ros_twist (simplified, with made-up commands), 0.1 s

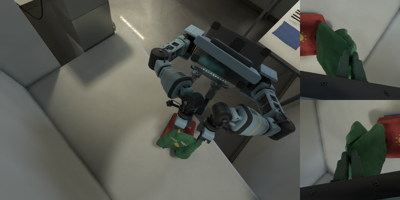R 640 -23 318, 50 6 -87, -86 -12 -50, 7. L 614 101 316, 50 6 -87, 86 12 50, 6. Base. Camera 885 -76 1117, -36 -16 -92, -57 82 8

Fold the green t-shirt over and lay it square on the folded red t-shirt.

right_twist: {linear: {x: 0.043, y: 0.009, z: -0.023}, angular: {x: 0.01, y: -0.09, z: 0.01}}
right_gripper: {position: 0.008}
left_twist: {linear: {x: 0.039, y: 0.007, z: -0.020}, angular: {x: 0.01, y: -0.09, z: 0.00}}
left_gripper: {position: 0.005}
cmd_vel: {linear: {x: 0.000, y: 0.000}, angular: {z: 0.00}}
